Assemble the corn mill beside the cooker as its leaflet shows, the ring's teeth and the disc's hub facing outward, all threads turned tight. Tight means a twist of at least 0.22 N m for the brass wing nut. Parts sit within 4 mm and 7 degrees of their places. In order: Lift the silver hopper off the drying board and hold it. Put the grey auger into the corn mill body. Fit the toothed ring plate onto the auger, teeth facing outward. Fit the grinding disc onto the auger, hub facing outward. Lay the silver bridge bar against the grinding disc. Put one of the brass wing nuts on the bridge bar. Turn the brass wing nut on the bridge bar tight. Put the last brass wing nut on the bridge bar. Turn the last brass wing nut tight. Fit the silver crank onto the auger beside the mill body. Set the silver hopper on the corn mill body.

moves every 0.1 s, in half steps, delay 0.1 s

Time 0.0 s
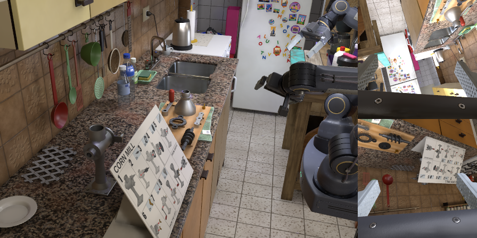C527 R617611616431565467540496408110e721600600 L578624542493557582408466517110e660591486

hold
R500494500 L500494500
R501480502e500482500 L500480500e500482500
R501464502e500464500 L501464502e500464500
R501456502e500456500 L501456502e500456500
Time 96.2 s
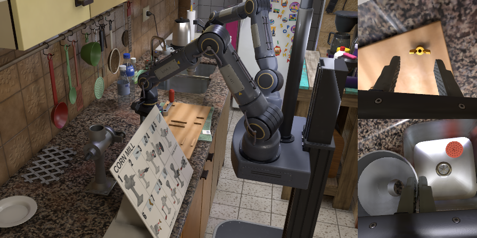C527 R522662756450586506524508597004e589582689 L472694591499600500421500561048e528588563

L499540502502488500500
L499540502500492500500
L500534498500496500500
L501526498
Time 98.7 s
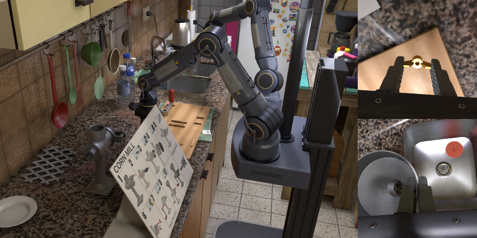C527 R522661756450586506524508597004e589582689 L470694588494598482438510578037e529589570

L488466474451568493500e508506533
L488466474448566490500
L487466472446562482500
L489466470445560478500
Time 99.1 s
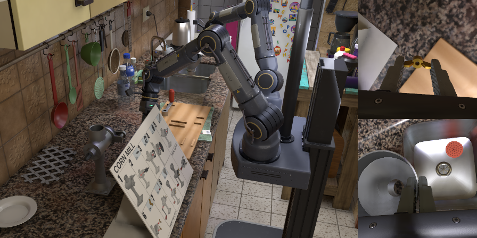C527 R522662756450586506524508597004e589582689 L467687583484587453484545588037e530590577

L487470470444556472500
L486472466443552466500
L486474466442544462500
L486472466441540459500
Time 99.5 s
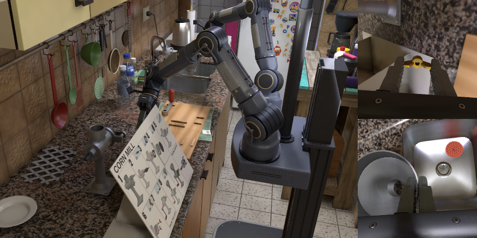C527 R522662756450586506524508597004e589582689 L464680576478566429530574560037e528595584

L486472466442536454500
L486472466441532450500
L486472466438526447500
L486470468438520445500
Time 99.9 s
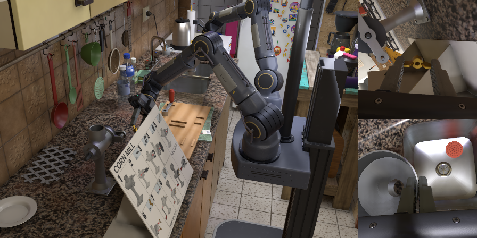C527 R522662756450586506524508597004e589582689 L460675570475539411568572513037e525602591

L487472470442514446500
L486472468444510445500
L487478462455506457500
L487484456466502469500
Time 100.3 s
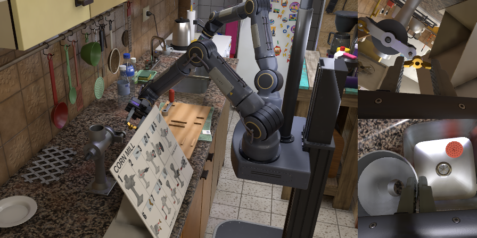C527 R522662756450586506524508597004e589582689 L457669563476509403591538481037e521609595

L490492457482500484500
L493496463
L496498474
hold
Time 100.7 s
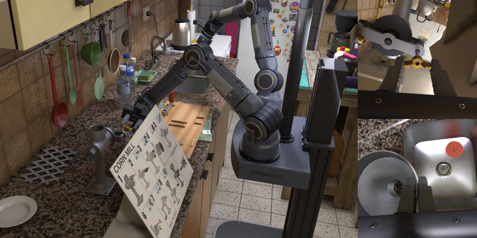C527 R522662756450586506524508597004e589582689 L455667555476500403594525477037e519610593

L501500494
hold
hold
hold
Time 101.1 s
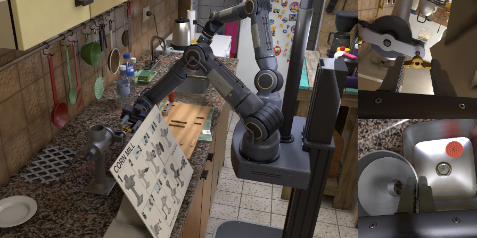C527 R522662756450586506524508597004e589582689 L454667554476500403594526477037e519610593

hold
L501500496500502500500
L501500494
L500500492500502500500
L500500490
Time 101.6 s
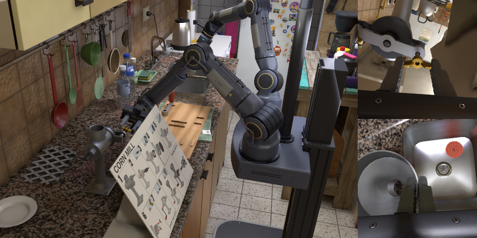C527 R522662756450586506524508597004e589582689 L454667554475500403594526476037e519610593

L499500488
L499498488
L499498488
L499498488502502500500
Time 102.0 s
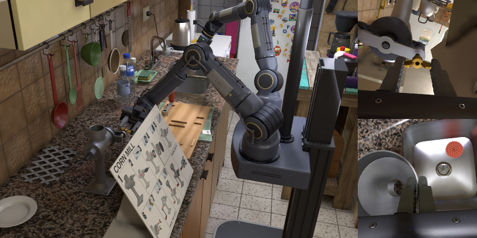C527 R522662756450586506524508597004e589582689 L454667552475500403594526476037e519609592

L499500486
L499500488500500500500
L499500488
L500500492
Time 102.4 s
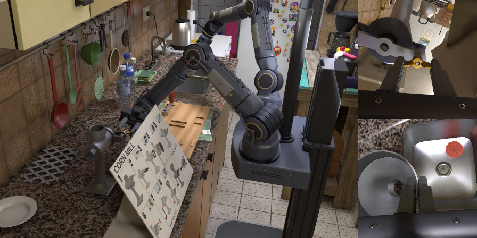C527 R522662756450586506524508597004e589582689 L453667550475500403594526476037e518609591

L500500492
L500500492495500481500
L500500492485500446500
L500500492480500423500
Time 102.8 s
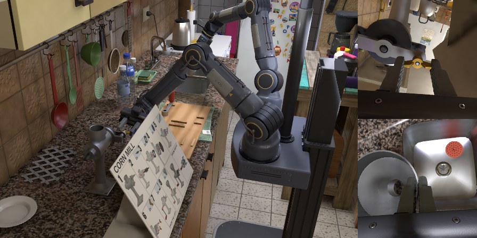C527 R522662756450586506524508597004e589582689 L453667550475500403597500475037e518609590

L500500492477500413500
L500500492477500411500
L502500491477500411500
L502500491477500413500
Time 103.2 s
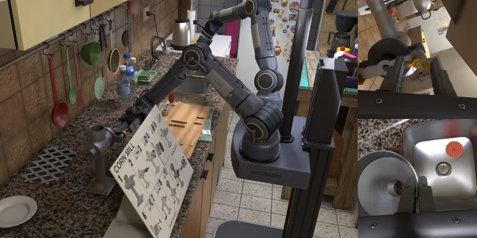C527 R522662756450586506524508597004e589582689 L453667550475500403580444479037e517608589

L502500491475500411500
L502500491475500411500
L502500491477500413500
L502500491481498430500
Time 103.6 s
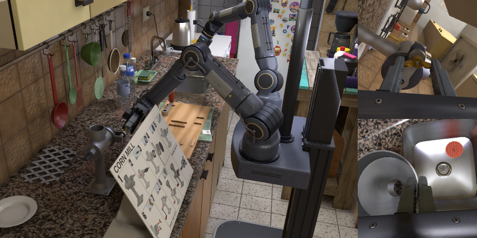C527 R522662756450586506524508597004e589582689 L453667550475500403529405492037e516608587

L502500491490498465500
hold
hold
L501500498500500500500
hold
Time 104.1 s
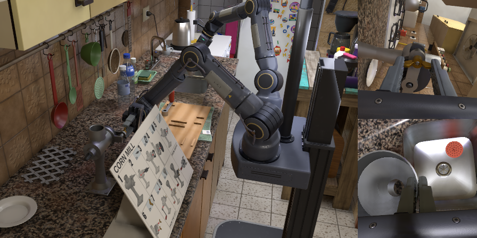C527 R522662756450586506524508597004e589582689 L453667550475500403515401496037e516608587

hold
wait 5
L501500498500500500510
L501500498500500500509
hold
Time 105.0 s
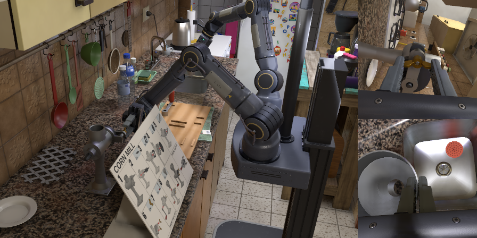C527 R522662756450586506524508597004e589582689 L453667550475500403515401496046e516608587

hold
hold
L513500495
L528506489
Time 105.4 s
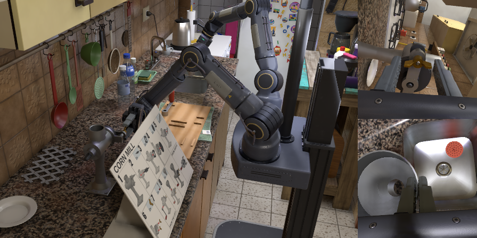C527 R522662756450586506524508597004e589582689 L454668550475500403515401496046e516608587

L530516489
L520528491
L505524497
L492508500
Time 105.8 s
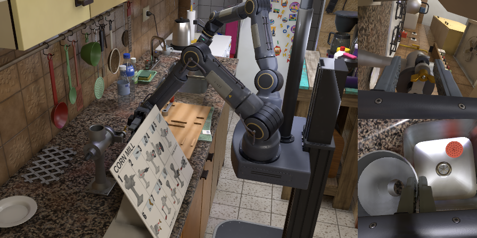C527 R522662756450586506524508597004e589582689 L458672548475500403515401496046e516609588

L478492503502500510500
L463482507506500523500
L453488509509500531500
L449498510510500535500
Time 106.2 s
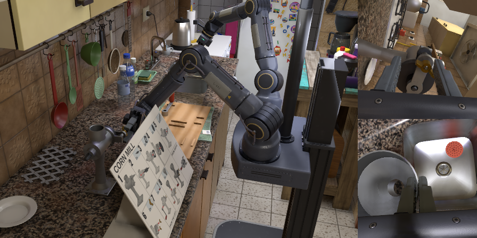C527 R522661756450586506524508597004e589582689 L451670550475500403528404493046e514612588

L465516506508500535500
L484532502510502533500
L503534497510502533500
L525532492510500533500
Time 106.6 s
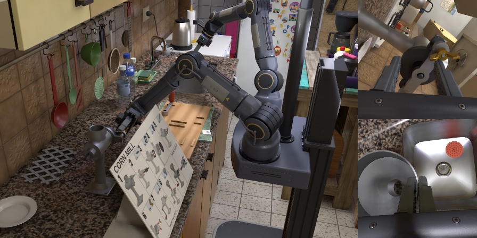C527 R522662756450586506524508597004e589582689 L446674551475500403551415487046e512618590

L538518489510500535500
L537496489510500535500
L525476492510498535500
L511460495510498535500
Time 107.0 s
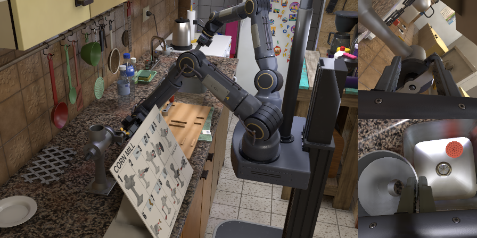C527 R522662756450586506524508597004e589582689 L452675550475500403571432482045e514614591

L494450499510498535500
L476450504508500535500
L465464506508500533500
L461482509508500535500
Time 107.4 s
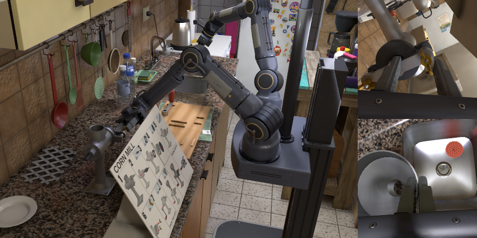C527 R522661756450586506524508597004e589582689 L448666551475500403586454478046e516611590

L468506505508500535500
L478526503508502533500
L496536499510502533500
L511536495510502533500
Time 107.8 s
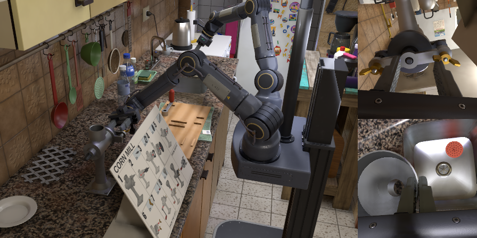C527 R522662756450586506524508597004e589582689 L443669552475499403595479476046e513617592

L527528492510500533500
L535506490510500535500
L535480490510500535500
L530460489510498535500
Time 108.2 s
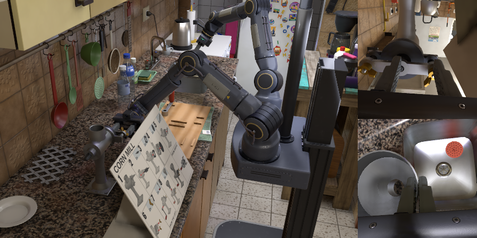C527 R522662756450586506524508597004e589582689 L448671551474499403597505474045e516614593

L517448494510498535500
L501444498508498535500
L486458501508500533500
L474478504510500533500e490506494
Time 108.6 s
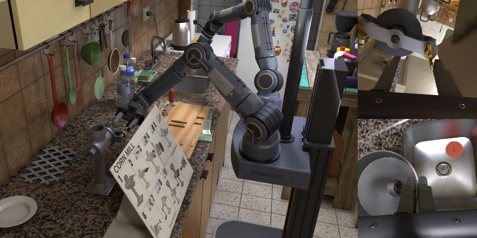C527 R522661756450586506524508597004e589582689 L449661551475500403592531476047e519608592

L470498505510500533500
L470520505508500535500
L484532502508500533500
L500538498510502533500
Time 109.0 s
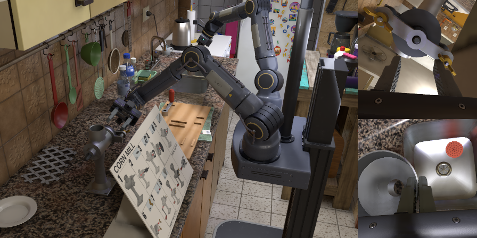C527 R522662756450586506524508597004e589582689 L444663552476500403581554480046e516613593

L520526491510502533500
L537510489508500535500
L546492487510500535500
L546474487510500533500
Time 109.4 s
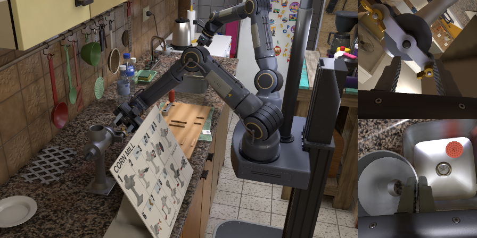C527 R522662756450586506524508597004e589582689 L449666551475500403565574483046e518611594

L540460486510498535500
L522456491508498535500
L500464498508500533500
L480474503508500533500
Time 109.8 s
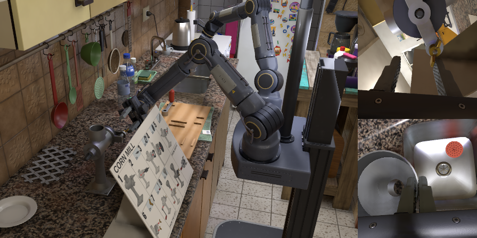C527 R522661756450586506524508597004e589582689 L454658549475500403544589488046e524604593

L468490505510500535500
L465508506510500535500
L475524506508500535500
L494534499508500533500
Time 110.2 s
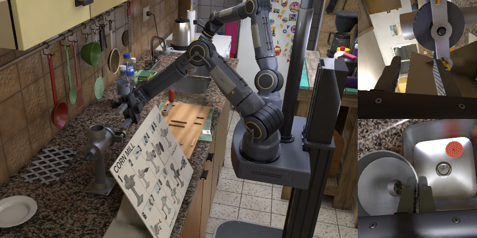C527 R522662756450586506524508597004e589582689 L448659551476499403519598495046e521609595

L517530494510502533500
L536528487510502535500
L535524483508500525500
L521524483
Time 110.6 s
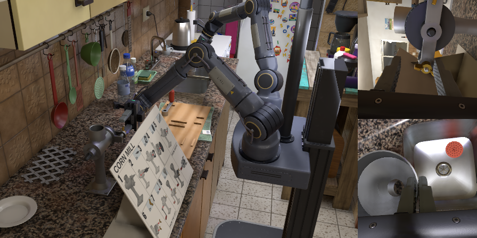C527 R522662756450586506524508597004e589582689 L453665549475499403496600500046e522610597

L505518486498498484500
L500508492489498453500
L501500496482500434500
L501498498481500430500
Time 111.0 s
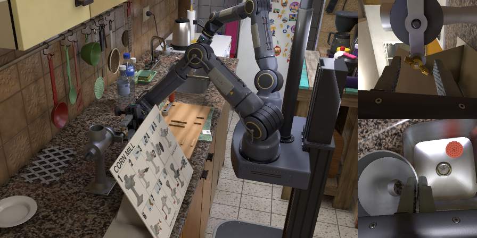C527 R522662756450586506524508597004e589582689 L453667548476500403524597493046e520610596

L501498498488500447500
L501500498494500477500
hold
hold
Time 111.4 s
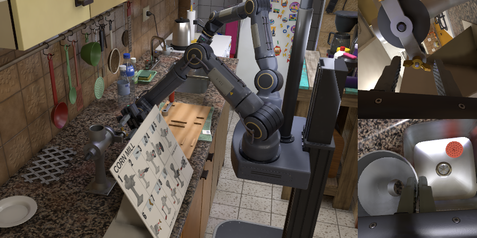C527 R522662756450586506524508597004e589582689 L453667548476500403547588488046e520610595

L501498498500500502478
hold
hold
hold
hold
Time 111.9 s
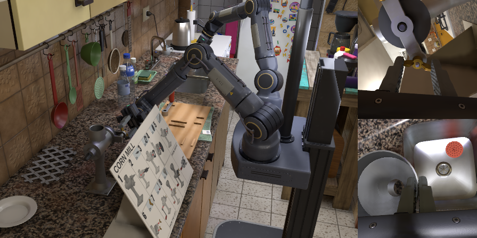C527 R522662756450586506524508597004e589582689 L453667548476499403546588488037e520610595

hold
hold
L501500498496500482500
L501500498490500457500
L503500497486500442500
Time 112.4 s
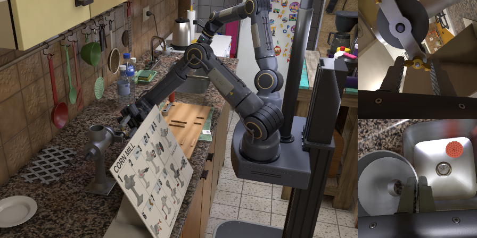C527 R522662756450586506524508597004e589582689 L453667548475499403559580485037e519610594

L503500497485500436500
L503502497484500434500
L503502497484498434500
L503502497485498436500
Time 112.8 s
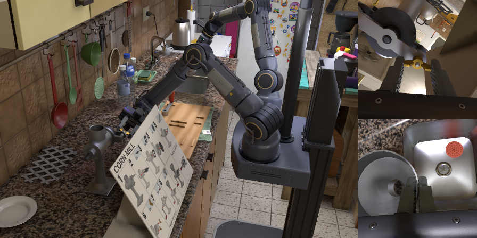C527 R522662756450586506524508597004e589582689 L453667548475499403588541477037e519609592

L503502497485498436500
L503502497484498434500
L503502497485498436500
L503502497487498446500e491502488
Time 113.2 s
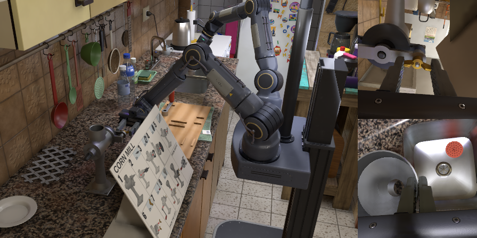C527 R522662756450586506524508597004e589582689 L453667548476500403597495476037e518609591

L505500497491500463500
L503498497495500481500
hold
hold
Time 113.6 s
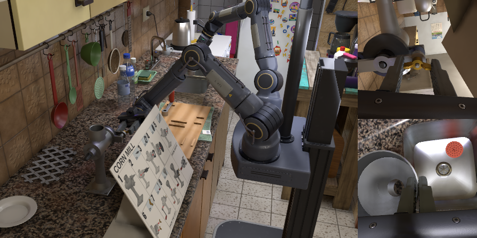C527 R522662756450586506524508597004e589582689 L453667548476500403595478476037e517609589

L503500497500500498513
hold
hold
L503498497
hold
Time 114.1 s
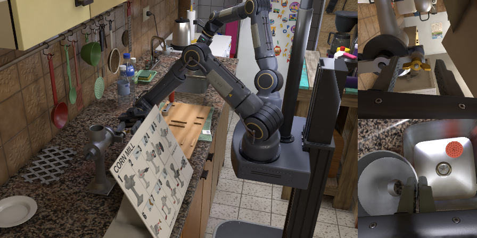C527 R522662756450586506524508597004e589582689 L453667548476500403594477476050e517609589

L503498503
L506498515
L510500535508502508500
L514504552522504522500
L517508564537504536500
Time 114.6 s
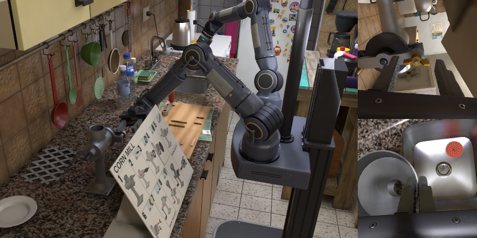C527 R522662756450586506524508597004e589582689 L454668553475503403595482474050e520607591

L518512568553504551500
L519514570565500557500
L519516570569496556500
L519518570568490554500
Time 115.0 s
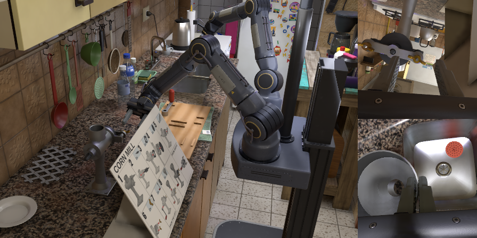C527 R522662756450586506524508597004e589582689 L458670569467530411593529475050e527598589

L520518569569484549500
L521516571573480547500
L521516573574474544500
L521516573573470538500
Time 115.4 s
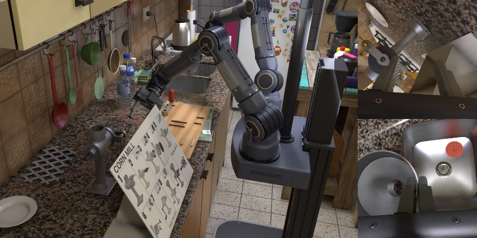C527 R522662756450586506524508597004e589582689 L462674585460559430575565512050e533591585

L521514573573466532500
L522514575574460528500
L524514576575456523500
L524512575574454515500
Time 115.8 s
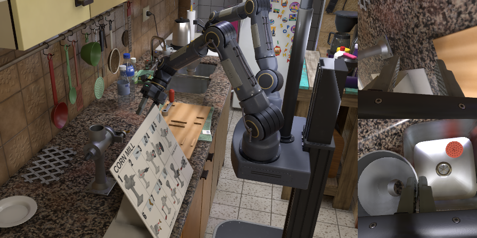C527 R522662756450586506524508597004e589582689 L466678601459580457548559564050e537586580

L524510576572452510500
L524510575568450500500
L526510576570446494500
L526510574567444488500
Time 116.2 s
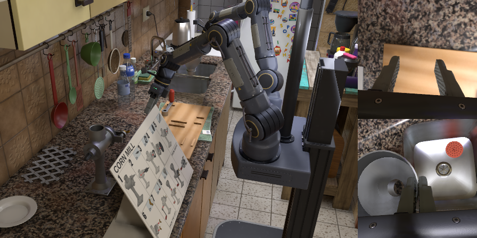C527 R522662756450586506524508597004e589582689 L471680619464593489514517597050e538585576

L528508574565444480500
L528508574561442471500
L528506574555444464500
L528508576552444459500
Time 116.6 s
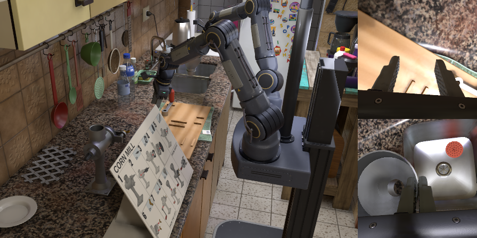C527 R522662756450586506524508597004e589582689 L477683636478595521470473591050e534586573

L528506574549446454500
L529512569545448446500
L527518563540450441500
L526530558534452436500
